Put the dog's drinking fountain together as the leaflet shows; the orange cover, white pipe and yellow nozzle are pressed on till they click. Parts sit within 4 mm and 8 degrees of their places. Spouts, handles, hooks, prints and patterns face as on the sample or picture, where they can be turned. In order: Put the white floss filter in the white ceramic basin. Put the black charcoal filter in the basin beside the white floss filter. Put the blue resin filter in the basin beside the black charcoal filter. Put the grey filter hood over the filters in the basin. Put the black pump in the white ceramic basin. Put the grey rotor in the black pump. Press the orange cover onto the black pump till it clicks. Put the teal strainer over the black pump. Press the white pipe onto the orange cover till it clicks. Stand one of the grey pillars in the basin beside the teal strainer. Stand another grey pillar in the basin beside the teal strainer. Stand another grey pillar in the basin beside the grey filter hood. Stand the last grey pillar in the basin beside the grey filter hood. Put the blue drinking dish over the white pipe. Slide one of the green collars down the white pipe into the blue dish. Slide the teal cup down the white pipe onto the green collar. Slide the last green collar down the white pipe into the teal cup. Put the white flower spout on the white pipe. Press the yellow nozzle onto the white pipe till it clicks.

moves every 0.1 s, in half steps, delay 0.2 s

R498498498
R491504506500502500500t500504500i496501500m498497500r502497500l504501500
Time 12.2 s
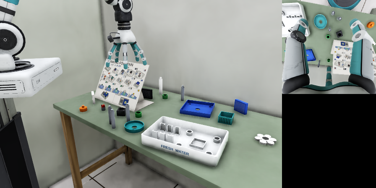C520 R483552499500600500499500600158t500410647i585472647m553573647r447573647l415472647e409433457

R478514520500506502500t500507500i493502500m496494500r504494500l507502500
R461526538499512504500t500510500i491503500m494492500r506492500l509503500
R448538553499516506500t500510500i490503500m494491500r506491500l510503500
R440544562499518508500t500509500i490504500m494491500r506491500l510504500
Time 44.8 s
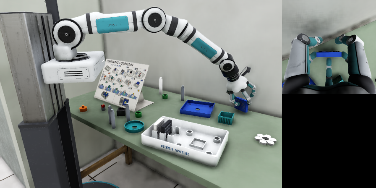C520 R634608511552582522462546420072t500458646i539488646m527537647r474535647l456486647e513504488

R420464451481454515500m494494499l507504499
R407478440481446515500l508503498
R401486439481444515500m494493498l509503498
R399488439483442515500m494492498l510503498
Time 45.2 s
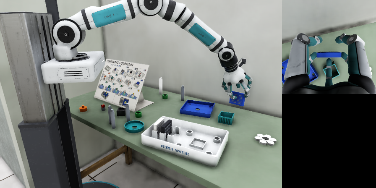C520 R620597503540588524483533407072t500457646i540487647m526538648r475535647l455487648e508484482

R399488439485440516500l510504498
R401488439489438514500m493492497
R402490437493438515500m492491497l510505497
R402490437497438514500l510505497
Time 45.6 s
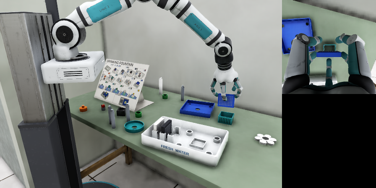C520 R599594491520594526521522405072t500457646i540487647m527537648r475535647l457486647e503473476

R399490439499438514500l511506497
R399490439502438513500m491491497
R401490439506438513500l511507497
R401490439510438514500m490491496l512507496
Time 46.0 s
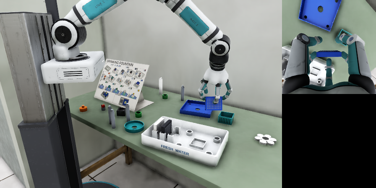C520 R577592478499596529559524423071t500457646i540487647m527536647r475535647l457485647e499466469

R401490439512438512500m489490496
R401490439514438511500l513508496
R399490439518440511500m488490496
R401494439522442512500
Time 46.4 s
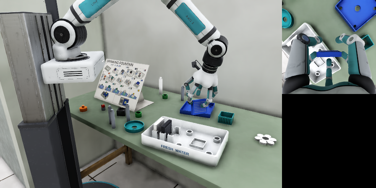C520 R559590467481593531582533453071t500457646i540487647m527536647r475535647l458485647e496464464

R407502442522446512500l514509496
R423528453519456509500m487489495
R445550468515468507500
R471554482m486489495l515509496
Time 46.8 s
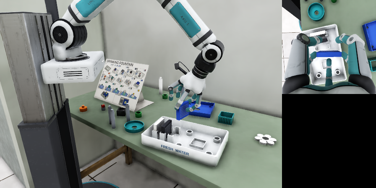C520 R536590454459585532590543501071t500457646i540487647m527536647r475535647l458485647e494464456

R489542492502494502500m486489495
R496522497m486488495l516510495
Rm486488495
Rl517510495
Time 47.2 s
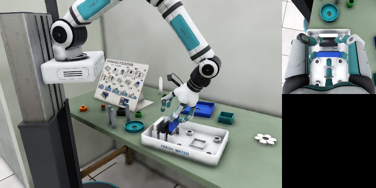C520 R530600450453582532588545513071t500457646i540487647m527536647r475535647l457485647e498470453

Rm485487494
R498500500l518511494
R500502500
R500508500500500498500l519511494
R498514500m484486494
